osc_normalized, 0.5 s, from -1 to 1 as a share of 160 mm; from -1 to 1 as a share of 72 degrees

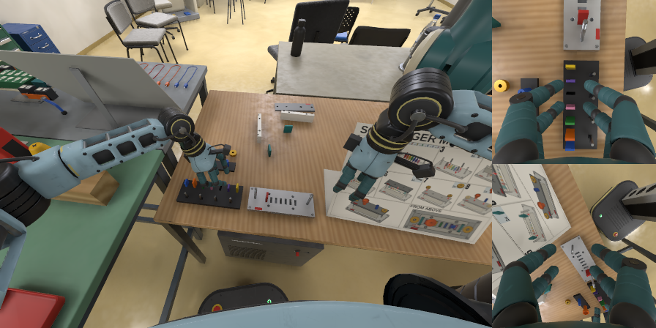R 328 -284 210, 0 0 -100, -72 69 1, 48, tips 19 -32 131, 19 32 131, -19 32 131, -19 -32 131. L 462 28 94, -9 -34 -94, -97 25 0, 27, tips 19 22 131, 19 -22 131, -19 -22 131, -19 22 131. Base. Camera 127 -11 589, 60 -8 -79, -13 -99 0

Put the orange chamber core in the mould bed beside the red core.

[0.000, 0.003, 0.001, 0.000, 0.000, 0.000, 0.14, 0.000, 0.000, 0.000, 0.000, 0.000, 0.000, 0.000, 0.000, 0.000, 0.000, 0.000, 0.000, 0.135, 0.378, -0.101, 0.003, -0.002, 0.000, 0.51, 0.000, 0.000, 0.000, 0.000, 0.000, 0.000, 0.000, 0.000, 0.000, 0.000, 0.000, 0.000, 0.000, 0.000, 0.000]
